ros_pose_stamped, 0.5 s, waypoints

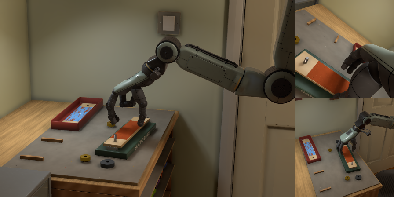R 557 163 932, 0 -1 -100, 98 18 0, 65, tips 19 14 149, 31 98 150, 8 98 150, -13 48 79. Camera -190 1415 1407, 46 -85 -27, -88 -48 2
pose: {position: {x: 0.5568, y: 0.1628, z: 0.9324}, orientation: {x: 0.639, y: 0.769, z: -0.004, w: 0.006}}
gripper: {position: 0.0654}
thumb: {thumb_x: 0.0190, thumb_y: 0.0136, thumb_z: 0.1487}
index: {index_x: 0.0309, index_y: 0.0983, index_z: 0.1501}
middle: {middle_x: 0.0077, middle_y: 0.0980, middle_z: 0.1499}
ring: {ring_x: -0.0133, ring_y: 0.0485, ring_z: 0.0792}

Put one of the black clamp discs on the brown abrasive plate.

pose: {position: {x: 0.5569, y: 0.1629, z: 0.9606}, orientation: {x: 0.639, y: 0.769, z: -0.004, w: 0.006}}
gripper: {position: 0.0649}
thumb: {thumb_x: 0.0190, thumb_y: 0.0138, thumb_z: 0.1488}
middle: {middle_x: 0.0076, middle_y: 0.0979, middle_z: 0.1499}
ring: {ring_x: -0.0133, ring_y: 0.0487, ring_z: 0.0787}
